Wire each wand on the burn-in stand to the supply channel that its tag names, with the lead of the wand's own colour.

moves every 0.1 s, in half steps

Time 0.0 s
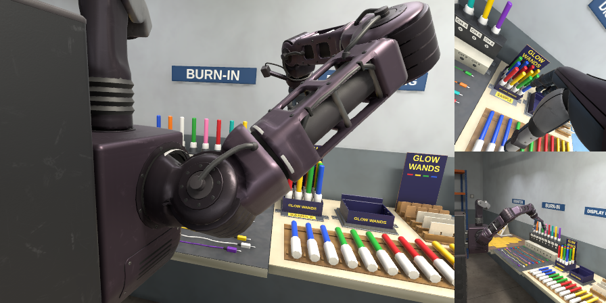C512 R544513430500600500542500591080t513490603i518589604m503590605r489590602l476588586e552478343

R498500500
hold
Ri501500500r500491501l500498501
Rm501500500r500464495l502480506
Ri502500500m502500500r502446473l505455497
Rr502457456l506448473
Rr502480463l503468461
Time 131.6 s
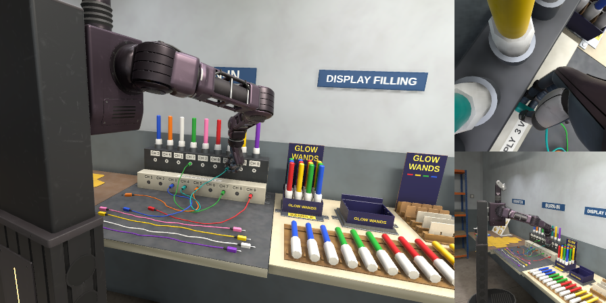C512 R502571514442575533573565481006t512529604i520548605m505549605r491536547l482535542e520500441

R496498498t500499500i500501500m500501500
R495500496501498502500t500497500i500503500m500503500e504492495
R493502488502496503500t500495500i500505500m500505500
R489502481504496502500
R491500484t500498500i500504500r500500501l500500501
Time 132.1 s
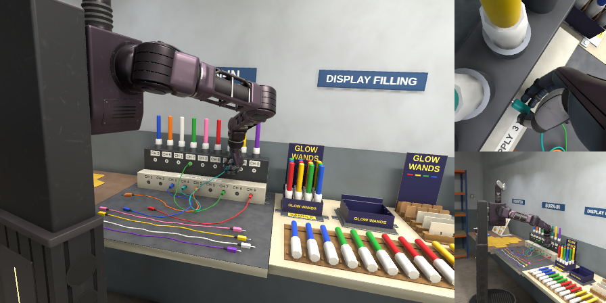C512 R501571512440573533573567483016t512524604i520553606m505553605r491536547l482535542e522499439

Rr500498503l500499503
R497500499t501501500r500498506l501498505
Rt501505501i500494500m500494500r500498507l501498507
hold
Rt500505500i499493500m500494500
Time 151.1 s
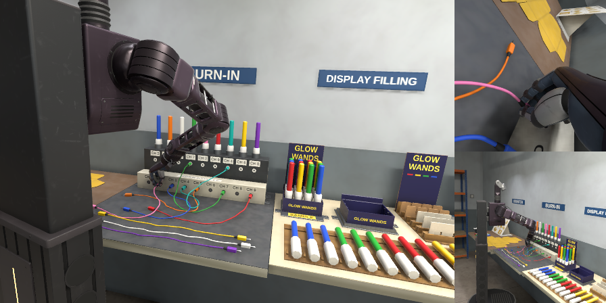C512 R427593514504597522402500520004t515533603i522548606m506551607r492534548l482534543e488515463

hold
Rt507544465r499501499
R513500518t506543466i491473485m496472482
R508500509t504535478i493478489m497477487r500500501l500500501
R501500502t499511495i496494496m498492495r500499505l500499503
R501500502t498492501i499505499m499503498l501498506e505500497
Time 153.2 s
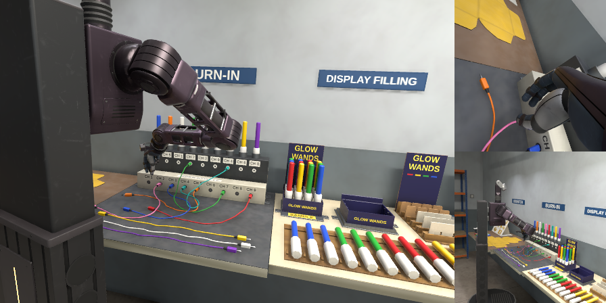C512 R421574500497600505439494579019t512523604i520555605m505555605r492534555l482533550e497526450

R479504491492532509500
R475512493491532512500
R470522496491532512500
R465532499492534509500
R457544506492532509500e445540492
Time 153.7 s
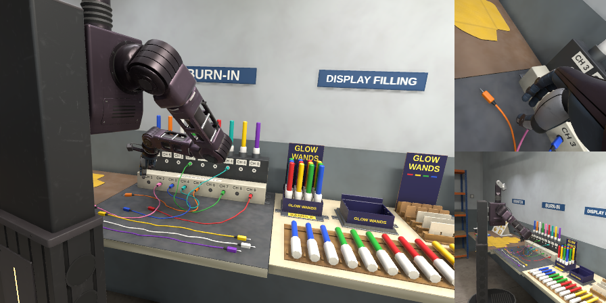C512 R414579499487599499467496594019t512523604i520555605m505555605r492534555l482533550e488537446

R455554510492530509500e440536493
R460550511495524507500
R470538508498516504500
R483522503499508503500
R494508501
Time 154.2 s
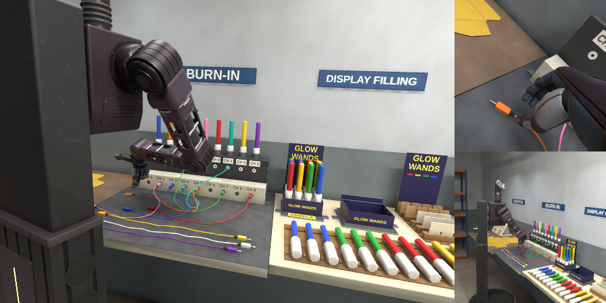C512 R406590501481598497485500599019t512523604i520555605m505555605r492534555l482533550e476544444

hold
R500500500500500500500
hold
hold
Re507486517
R498498501e516462539
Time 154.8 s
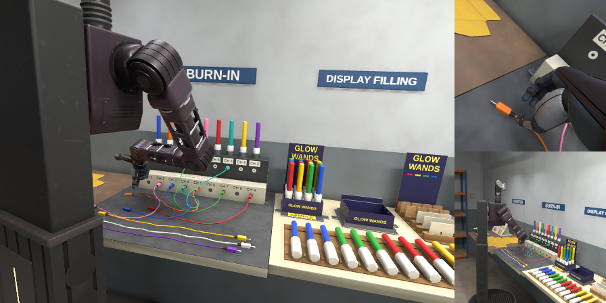C512 R406590501481598498485500599019t512523604i520555605m505555605r492534555l482533550e477543445

Re519444554
Re515434558
Re508432558
Re498430557
Re490428554
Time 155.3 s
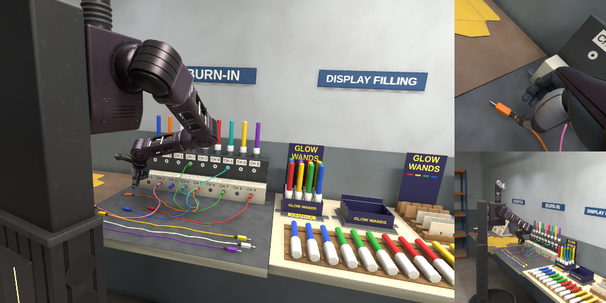C512 R406590501481598498485499599019t512523604i520555605m505555605r492534555l482533550e480526460

Re482428549
Re484448532
R500500500
hold
hold
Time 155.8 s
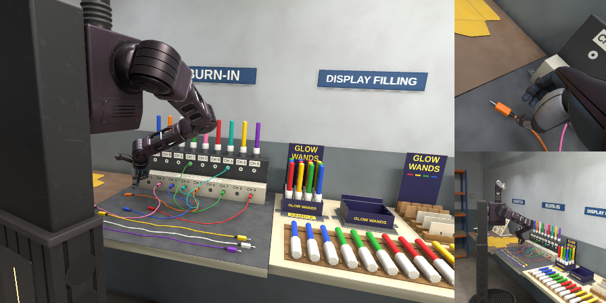C512 R406590501481598497485500599019t512523604i520555605m505555605r492534555l482533550e477516466

hold
R487512498e492520493
R477526497e484540484
R473534497e478550478
R475536496499500498500e475548477
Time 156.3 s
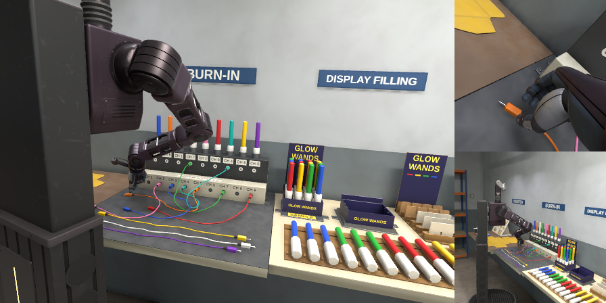C512 R402595501481598497485500599019t512523604i520555605m505555605r492534555l482533550e474523464

R482532497e479540480
R489524497e487530482
R495514499
hold
hold
Rt500505500i500495500m500496501
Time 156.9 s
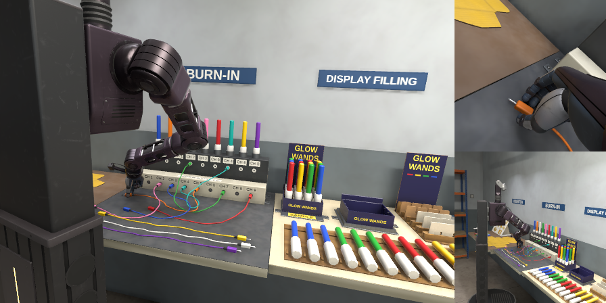C512 R399600501481598497485500599019t512523604i520555605m505555605r492534555l482533550e471529460

hold
Ri500494500m500496500
Rt500504500i500494500m500494500
Rt500504500i500497500
Rt500501500m500499500
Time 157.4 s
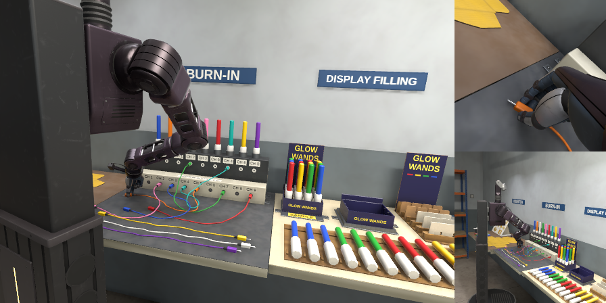C512 R399600501481598497485500599009t512528605i520549606m505550606r492534555l482533550e471529460

Rt501508497i499495498m500498498l500500499
Rt502515495i499492497m500495497r500500497l500500498
Rt502519493i498490496m500492496
Rl500500498
Ri498489496m499491496r500500498l501500498
Rr500500498
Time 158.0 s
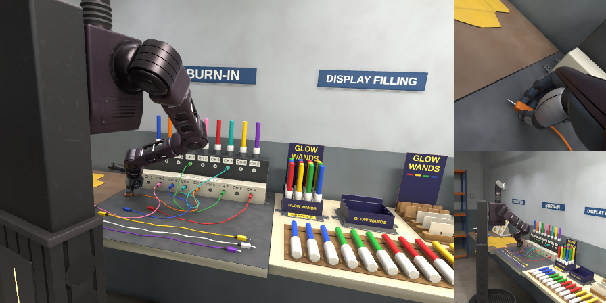C512 R399600501481598497485500599007t512529604i520548606m505549605r492534552l483533547e471529460

Rr500500498l501500498
R500496500
R500478500496504500500i497490496r500500498l500500498e507498500
R503458501489508501500e513496499
R508448502481516504500e517498497
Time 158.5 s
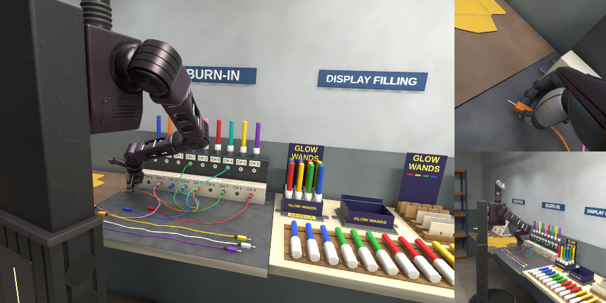C512 R400594501480598492490506599007t512529604i520548606m504549605r492534549l482533545e472528460

R514446504474520503500m500493497r500501498l500501499e515504494
R518452503471522503500e510512490
R520460502472524504500e508506493
R523468503472524504500
R523470503470524504500
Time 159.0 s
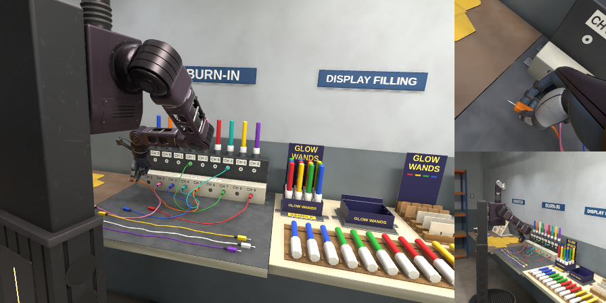C512 R405583501473592473510531595007t512529604i520548606m505549605r492534548l482534544e475529459

R524472505470526504500t503518493m500492496r500501499l500501499e508470518
R524474505472526504500e512464521
R522476506477528504500e514462520
R522478506480530505500e516458521
R523480508481532504500e516454521
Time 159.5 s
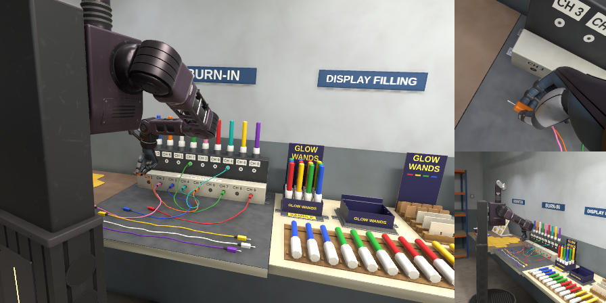C512 R411576502460583461531552580007t512529604i520548606m505549605r492535547l482535543e479520464

R522482510483534503500e514456517
R520484511486534503500e515456514
R521486509489536504500e516460512
R519488510490536503500e516468507
R520490511492536502500e511470507
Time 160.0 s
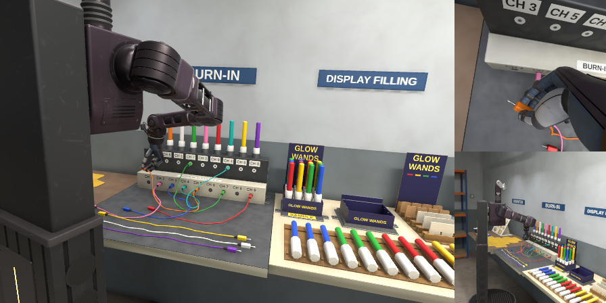C512 R416572505447578466550561562007t512529604i520548606m505549605r492535547l482535543e483509467

R519490512492536502500e511480503
R516492512494538501500e509490499
R515494510497538502500
R516494512498538501500
R516494512498538501500e510496497
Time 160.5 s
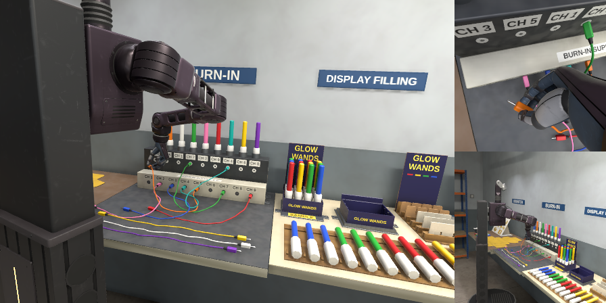C512 R421570509436575486567565536007t512529604i520548606m505549605r492535547l482535543e486507467

R513494511500536500500e505480504
R511496512499536498500e501478506
R511496512497536499500
R512496514498538501500
R514496513500538500500
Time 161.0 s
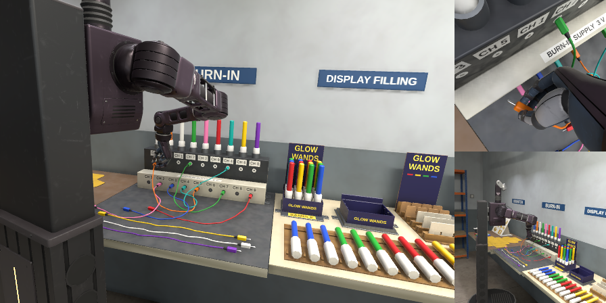C512 R425569514434575507575565510007t512529604i520548606m505549605r492535547l482535543e487504467

R513498515500538500500
R512498521498538501500
R513500527498538501500
R513504531499536498500
R511506535500528500500
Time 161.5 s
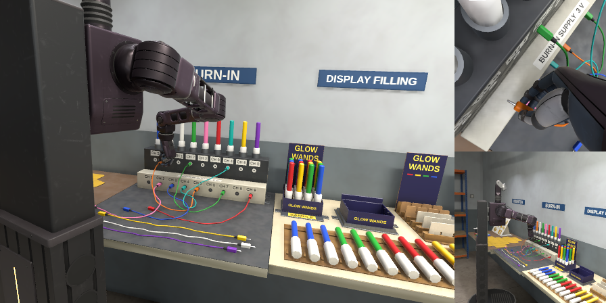C512 R429570521440575528574565483007t512529604i520548606m505549605r492535547l482535543e485506468

R508508534500522500500
R503506521
hold
R499498498500500500500
R499498498
hold
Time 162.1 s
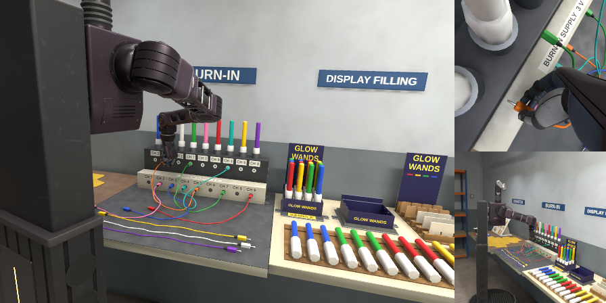C512 R430571525442575532572565478007t512529604i520548606m505549605r492535547l482535543e482507469

R498500501t504520492i498489496m499491496r499501500
R499500505t504522491i498488495
R501498511501502497500e491492505
R502498515e490490506
R502498515
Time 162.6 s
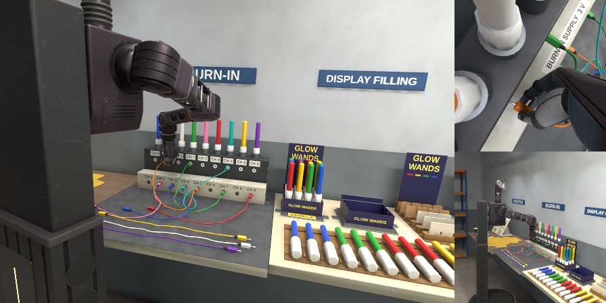C512 R430570528443576533573565478007t513529604i521548606m505549605r491536547l482535543e480506470

hold
hold
hold
R501500509t505524490i497487495m500490495
R502500515t505525489m500489495
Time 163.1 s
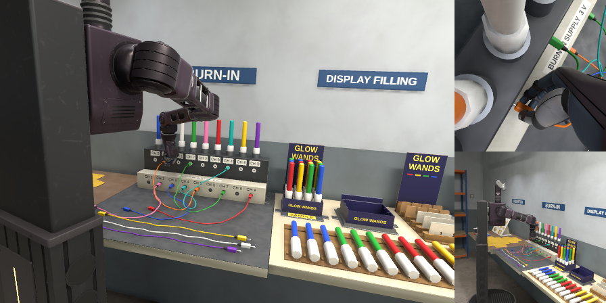C512 R431570528443576532573565477006t512529604i521548606m504549605r491536547l482535543e479506470

hold
Ri496486494
hold
hold
R499500503t503513495i500493497m500494497
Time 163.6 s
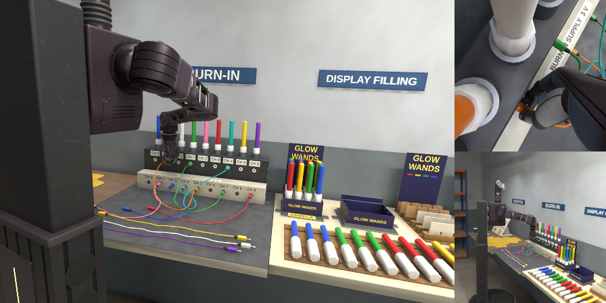C512 R431570530443576532573565477006t511530604i518548606m505549605r491536547l482535543e478506470

R497500499t501500500i501499500m500499500
R499500498503498501500t500498500i501502500m500502500
R498502497504496502500t500496500i500504500m500504500
R496504489505494501500t500496500i500507500m500506500r500500501l500500501
R492506482505492501500t501496500i500505500m500504500r500500503l501498503
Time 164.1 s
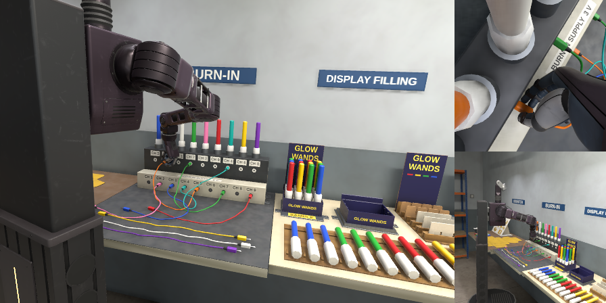C512 R431571529442574533573566481015t511526604i519553606m505553605r491536547l482535543e481506469

R494504485t501498500i501502500m500501500r500499503l500499503
R496502493503498501500t501500500r500498505l501498503
Rr500499503l500499504
Rt500505500i500493499m500495500r500499505l500499504
R499498498m500495500l500500503
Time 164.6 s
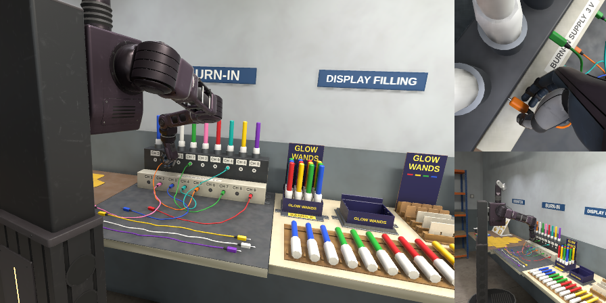C512 R430572527440573533573567484018t512524604i520555606m505554605r491534553l482533548e482507468

Rt500505500i500493500m500495500
Rt500505500m500495500
Rt500499500i499500500m500495500
Rm500495500
Rt501512496i498492497m500496497
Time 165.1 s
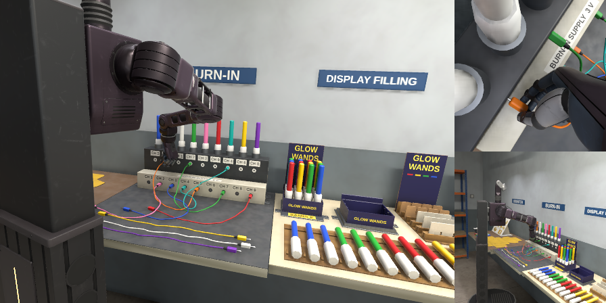C512 R430572527440573533573567484009t512526605i520550606m505546606r491534556l482533550e482507468

Rt504532485i497482493m499488492r500500498l501500498
Rt506540477i496479490m499484489
Rt506537479i495479490r500500497
R499498503t506540474i493477488m500482488l501500498
R498496508t507541473m499481488r500500498
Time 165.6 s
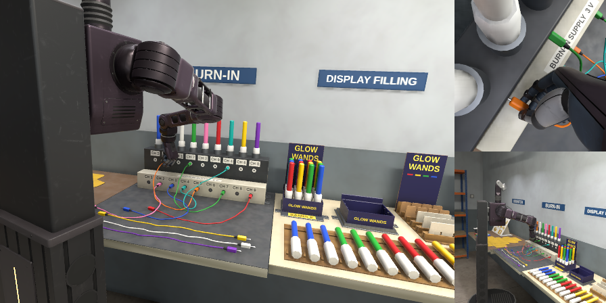C512 R430572527440573533573567484004t512530604i520548606m504546605r491534553l483533548e482507468

R498492513t508543470i494475486m499480486r500500498l500500498
R498492517t509545465i493472484m499477484r500500498l500500498e489506501
R500492523t509546465r500500498e487510501
R498494529r500500498l500500498
R500494532t510545465i493470483r500500498
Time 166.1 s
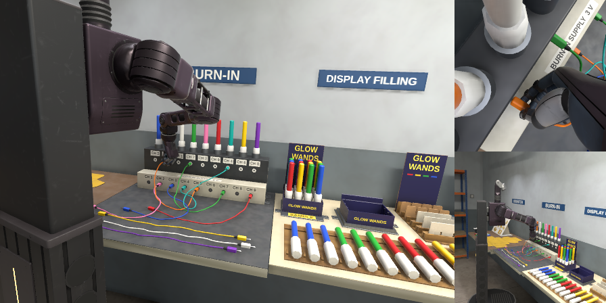C512 R430571528440574532573566483004t512532604i520549606m504546605r492534550l482533545e480508468

hold
R500492523t510545464m499475482r500501498l500501499
hold
hold
R501498509t509541470i494471485m500477485r500501500
R501502497t505525487i497483493m500488493r500500502l501499502
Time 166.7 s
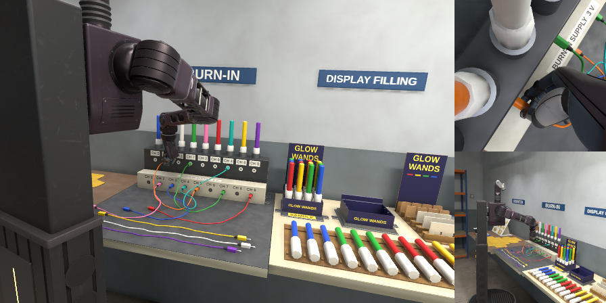C512 R430571529440573532573566483004t512532604i520550607m504547605r492535548l482534543e480508469

R501502497t501501499i499499498m501503499r500500504l501499505
R500500496t500491501i500505499m501508500r500499504l500499504
R498496485500500500500t500491501i500506499m501509500
R499492470t501491501i500505499m501507500r500499503l500500501
R505484456t500496500i500502499m500502500l500500501
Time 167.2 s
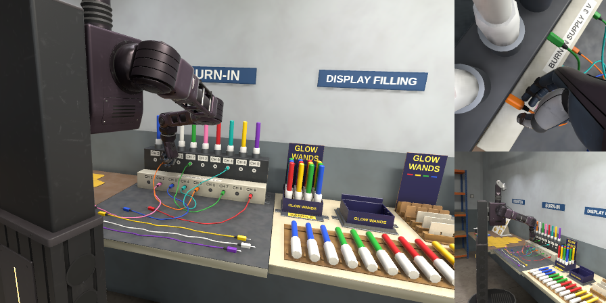C512 R430570526440573533573567484020t512523605i520556605m505556605r492534553l482533548e484509467

R508478449t500499500l500500501e544478489
R511478455t500501500i500499500r500500502l500500501e540466493
R508482466m500499500l501500502e526472497
R502490480
hold
